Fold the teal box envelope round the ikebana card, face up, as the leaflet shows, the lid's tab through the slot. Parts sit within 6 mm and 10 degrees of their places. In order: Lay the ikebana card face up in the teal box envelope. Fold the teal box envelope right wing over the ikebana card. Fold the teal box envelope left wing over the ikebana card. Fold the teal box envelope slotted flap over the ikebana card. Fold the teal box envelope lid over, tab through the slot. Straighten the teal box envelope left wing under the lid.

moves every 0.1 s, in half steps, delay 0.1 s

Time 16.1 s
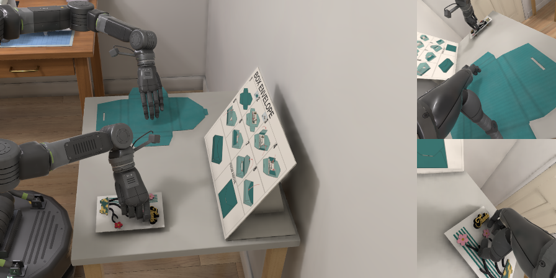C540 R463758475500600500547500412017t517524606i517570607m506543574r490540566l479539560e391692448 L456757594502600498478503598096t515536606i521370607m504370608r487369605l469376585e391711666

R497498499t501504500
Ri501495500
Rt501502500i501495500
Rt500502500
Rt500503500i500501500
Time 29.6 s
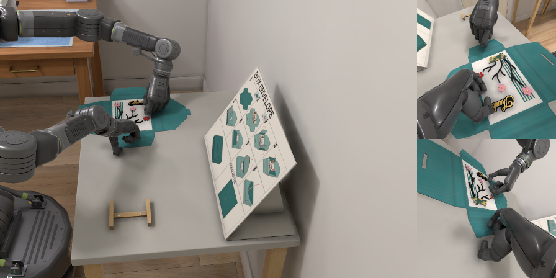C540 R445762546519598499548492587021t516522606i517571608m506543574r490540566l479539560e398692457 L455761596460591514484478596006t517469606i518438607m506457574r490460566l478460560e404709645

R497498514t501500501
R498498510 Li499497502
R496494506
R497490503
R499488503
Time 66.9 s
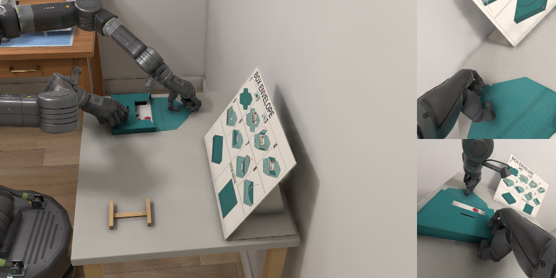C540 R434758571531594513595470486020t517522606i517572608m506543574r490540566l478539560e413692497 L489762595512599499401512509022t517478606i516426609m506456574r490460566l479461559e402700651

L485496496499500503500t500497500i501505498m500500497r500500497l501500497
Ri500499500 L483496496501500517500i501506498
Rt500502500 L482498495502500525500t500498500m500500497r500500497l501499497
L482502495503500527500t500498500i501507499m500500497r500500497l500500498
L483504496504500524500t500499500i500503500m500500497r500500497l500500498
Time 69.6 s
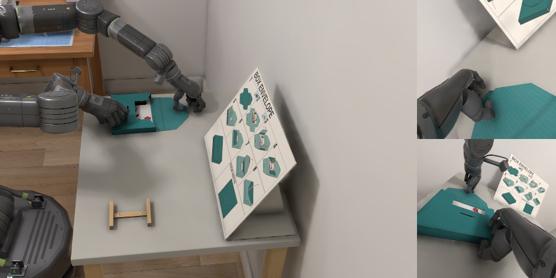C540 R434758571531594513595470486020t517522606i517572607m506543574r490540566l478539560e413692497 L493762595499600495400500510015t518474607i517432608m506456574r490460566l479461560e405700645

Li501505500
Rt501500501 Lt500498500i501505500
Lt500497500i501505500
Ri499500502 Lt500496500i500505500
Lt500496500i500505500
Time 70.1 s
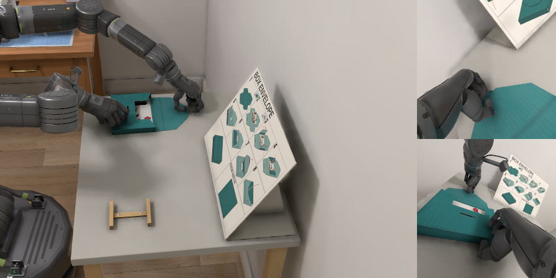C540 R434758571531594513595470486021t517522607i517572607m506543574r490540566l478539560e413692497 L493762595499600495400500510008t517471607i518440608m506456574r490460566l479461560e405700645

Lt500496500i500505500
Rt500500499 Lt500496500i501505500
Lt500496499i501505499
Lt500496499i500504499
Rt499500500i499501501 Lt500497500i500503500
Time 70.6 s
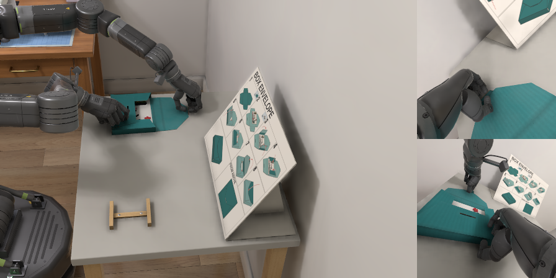C540 R434758571531594513594470486021t517522606i517571608m506543574r490540566l478539560e413692497 L493762595499600495400500510000t517465606i519447608m506456574r490460566l479461560e405700645

Lt500497500
Ri499501500 Lt501499499i501502499
Lt501493495i502508494m500500498r500500498l500500498
Lt502487491i503513490m500500497r500500497
Ri499501501 Lt502485491i503513490m500500497l501500497
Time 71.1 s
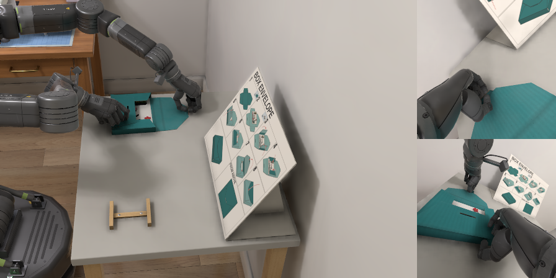C540 R434758571531594513595470486021t516522606i517572607m506543574r490540566l478539560e413692497 L493762595499600495400500510000t518463606i519449607m506456573r491460565l479461559e405700645

Lt502484491i503514490m500500497r500500497
Lm500500497r499500497l501499497
Lm500500497
Lm500500497r500500497l500500498
Lm500500497l500500498
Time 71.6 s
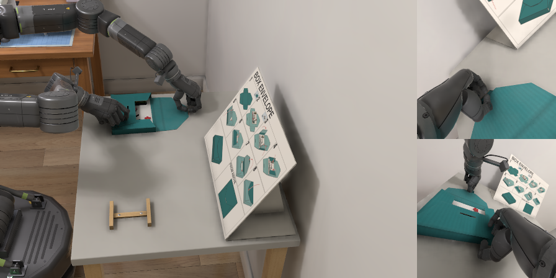C540 R434758571531594513595470486021t516522606i517572607m506543574r490540566l478539560e413692497 L493762595499600495400500509000t518463606i519449608m506456568r490460560l479460555e405700645

Lm500500497r500499497l500500498
hold
Lm500499498l500499498
hold
Li503515489m500499498r500499499
hold
L497492499500500496500
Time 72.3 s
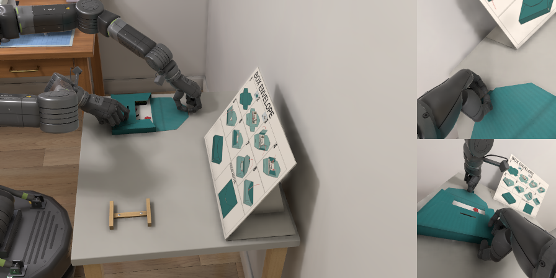C540 R434758571531594513595470486021t516522606i517572607m506543574r490540566l478539560e413692497 L493762595499600495400500509000t518463606i519449608m506455563r490458557l478459551e405700645

L495484498501500488500r499499499l500499500
Ri499501502 L490472498504500479500
L486460497506500469500
L481452497507502462500
L476450495506502458500e481488541
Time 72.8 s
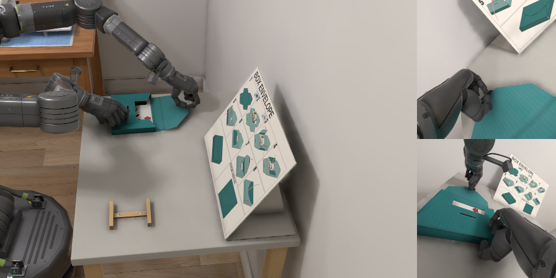C540 R434758571531594513594470486021t516522606i517572608m506543574r490540566l478539560e413692497 L492755595518598499402518509000t518463606i519449608m506455562r489457556l478458551e402697651

L473452494506502460500
L471454493506502460500
L466456493505502463500
Ri499502501 L464458492505502467500
L461462491505500472500
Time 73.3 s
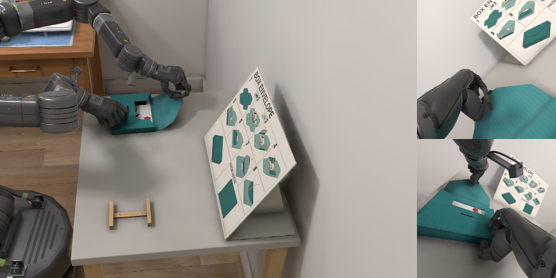C540 R434758571531594513594470486021t516522606i517572608m506543574r490540566l478539560e413692497 L486744594548588503413547511000t518463606i519449608m506455562r489457556l478458551e397698660

L459466492506500473500e488504518
L464474492504500479500
L478486494502502490500
hold
hold
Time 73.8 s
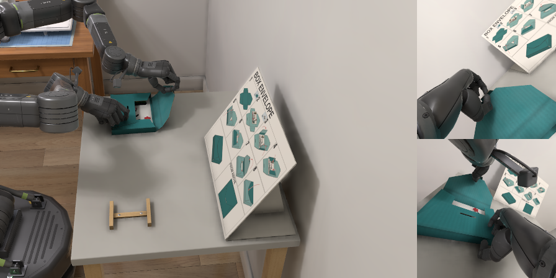C540 R434758571531594513595470486021t516522606i517572608m506543574r490540566l478539560e413692497 L481738593559580505420559512000t518463606i519449608m506455562r489457556l478458551e395698663

hold
L508510499500500509500t501492496i502508495
L518518501499500518500t500501500i500501500
L525524502498500525500i500499500
L525522502498502525500t500502500i500498500
L522520501496502526500t500503500
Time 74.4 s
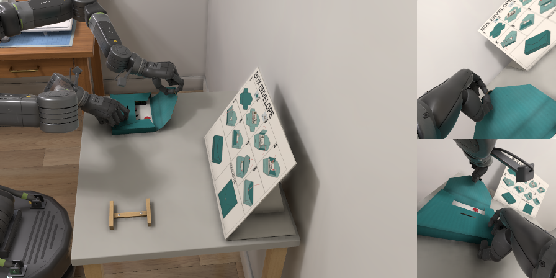C540 R434758571531594513595470486021t516522606i517572607m506543574r490540566l478539560e413692497 L484742593550587504414549511000t518464607i519447609m506455562r489457556l478458551e397697660

L519518503496500526500t500503500i500498500
L517518504496500526500t500508500i499490500m500501504r500500503l501502502
L515516504496500526500t499512500i498485499m500502507r500501504l500501503e514480477
L512516508498500529500t499512500i498485499m500501508r500502507l501502505
L506514515498498536500t499507500m500500506l500501504
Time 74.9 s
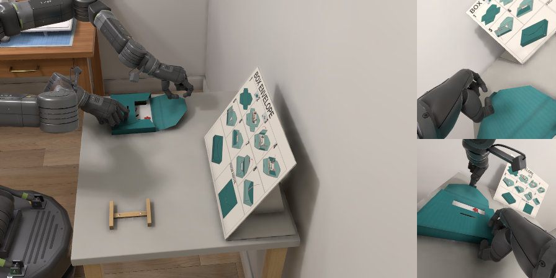C540 R434758571531594513594470486021t516522606i517572607m506543574r490540566l478539560e413692497 L488747594531595500405530511014t517474606i518435608m507457568r490458559l478459554e400693656

L502516519499498538500t499502500m500500505r500499503
L499512518499498538500r500500502l500500502
L501514517499500538500r500500502
L501514517500500539500l501500502
L501518517500500539500
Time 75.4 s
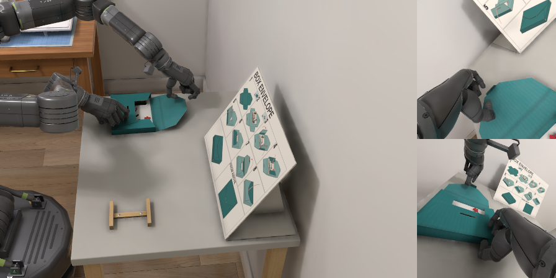C540 R434758571531594513594470486021t516522606i517572608m506543574r490540566l478539560e413692497 L488752599501600499400501509021t516478606i517428608m506457574r490459565l478461558e403692650

L499520513500498539500r500501501
L500520509499498538500
L497520508498500536500
L493520505499500527500
L487518501500500515500
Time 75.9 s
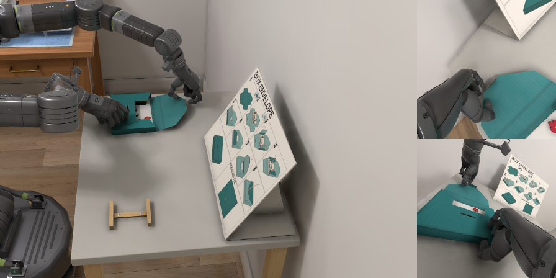C540 R434758571531594513595470486021t516522606i517572608m506543574r490540566l478539560e413692497 L487757602470595498405470509021t516478606i517428608m506457574r490460566l479461559e407697637

L482512499
L479504498
L478500499
L479496496500500500500e495488518
L483484496
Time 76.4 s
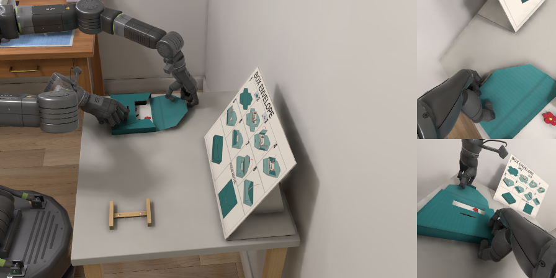C540 R434758571531594513595470486021t516522606i517572608m506543574r490540566l478539560e413692497 L483759601466594498406466509021t516478606i517428608m506457574r490460566l479461559e406696641

L490472498
L490464498
L488460497
L481454497497502499500
L474452496497504499500
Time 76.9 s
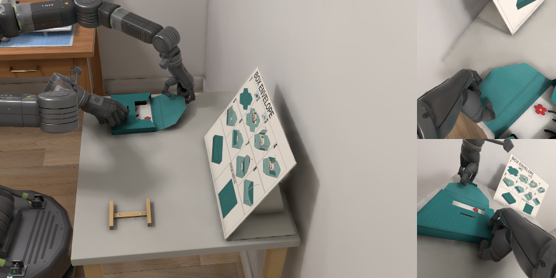C540 R434758571531594513595470486021t516522606i517572608m506543574r490540566l478539560e413692497 L480753601466594498406466509021t516478606i517428608m506457574r490460566l479461559e405692644

L467450495497506497500
L463454495497508497500
L458456494495508498500
L456460493495510498500
L452466495494510496500e476482541
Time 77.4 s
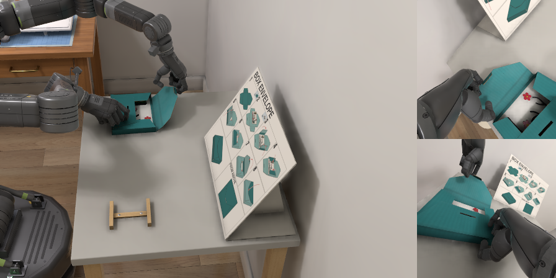C540 R434758571531594513595470486021t516522606i517572608m506543574r490540566l478539560e413692497 L472742600468595497406468515021t516478606i517428608m506457574r490460566l479461559e400687653

L447472495494510496500e475482542
L445478494492510497500
L444482492492512497500
L444488492491512495500
L442494493491512495500
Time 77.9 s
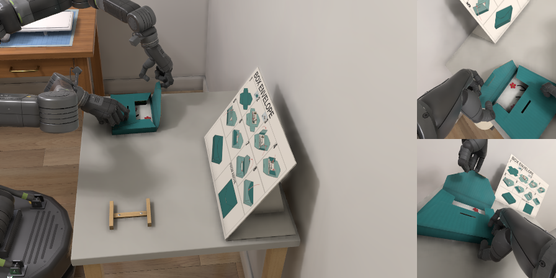C540 R434758571531594513595470486021t516522606i517572608m506543574r490540566l478539560e413692497 L460737599471595495407473525021t516478606i517428608m506457574r490460566l479461559e394685663

Ri499500502 L442502493491512495500
L442508493491514495500
L447516493491514495500
L449520494492514497500
Ri500501501 L456524493492512497500e478512525
